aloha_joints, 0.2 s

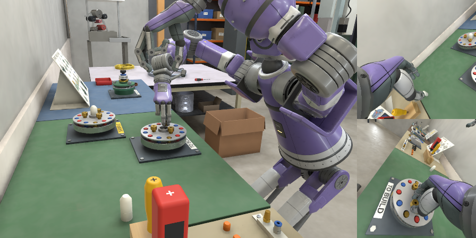R joints 159 51 -126 115 -54 42 151, 465 -103 90, 0 1 -100, 28 96 0, 16, tips 15 30 124, 24 61 125, 6 62 126, -10 43 57. L joints 154 45 -78 84 91 -94 30, 556 203 342, 0 0 -100, -98 19 0, 44, tips 15 -17 124, 24 -77 126, 6 -76 125, -10 -40 66. Torso joints 330. Base. Camera 702 799 436, -28 -90 -34, -96 29 2
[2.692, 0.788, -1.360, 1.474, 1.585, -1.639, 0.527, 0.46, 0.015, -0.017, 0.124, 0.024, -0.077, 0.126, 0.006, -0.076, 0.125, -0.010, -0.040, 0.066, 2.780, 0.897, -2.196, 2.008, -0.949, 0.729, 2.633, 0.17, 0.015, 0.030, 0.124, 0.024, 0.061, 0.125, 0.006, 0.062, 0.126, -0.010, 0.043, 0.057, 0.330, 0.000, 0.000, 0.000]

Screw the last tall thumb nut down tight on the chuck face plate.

[2.690, 0.788, -1.361, 1.475, 1.584, -1.638, 0.527, 0.46, 0.015, -0.017, 0.124, 0.024, -0.077, 0.126, 0.006, -0.076, 0.125, -0.010, -0.040, 0.066, 2.667, 0.909, -2.056, 1.949, -0.923, 0.851, 2.502, 0.19, 0.015, 0.029, 0.124, 0.024, 0.063, 0.125, 0.007, 0.062, 0.126, -0.010, 0.042, 0.057, 0.331, 0.000, 0.000, 0.000]
